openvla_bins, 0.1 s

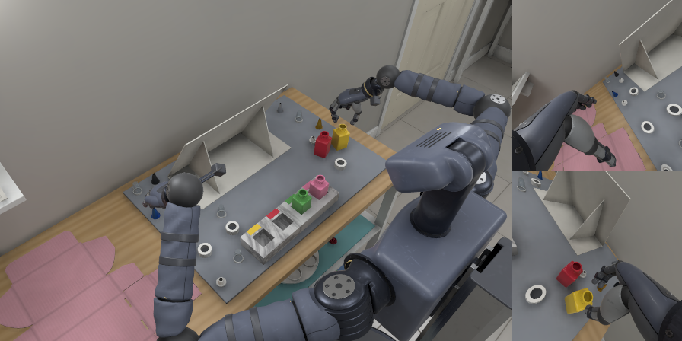R 311 -179 1497, -1 68 74, -94 -26 23, 42, tips 15 19 125, 24 75 126, 6 75 125, -10 40 66, -21 39 60. L -202 107 1059, 0 67 74, 67 55 -50, 96, tips 15 12 123, 21 -106 124, 4 -106 125, -13 -107 122, -28 -104 102. Base. Camera 1985, 1 -67 -74

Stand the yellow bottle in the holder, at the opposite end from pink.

128 128 128 128 128 128 110 128 128 128 128 128 128 128 128 128 128 128 128 128 128 128 128 128 128 128 128 128 255 128 128 128 128 128 128 128 128 128 128 128 128 128 128 128 128 128 128
